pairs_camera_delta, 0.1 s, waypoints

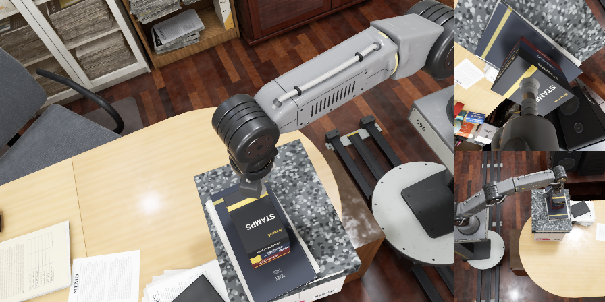R 59 70 698, 17 51 85, 95 16 -29, 40. Camera 1811, -17 -50 -85

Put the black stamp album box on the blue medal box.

position x=+64 y=-47 z=-21 rotation rx=+0.0 ry=+0.1 rz=-0.1
